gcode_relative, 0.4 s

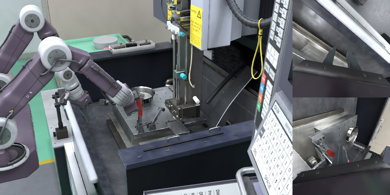R 554 14 1101, 40 71 -58, -18 68 71, 0. L 404 185 970, 34 2 -94, -40 91 -12, 38. Camera 184 -1261 1780, 28 85 -44, 94 -33 -3

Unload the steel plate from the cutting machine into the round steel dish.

T1 G91 G1 X11.7 Y2.9 Z1.5
T2 G91 G1 X17.9 Y-7.4 Z18.6 A-1.3 B-4.2 C4.0 S37.8
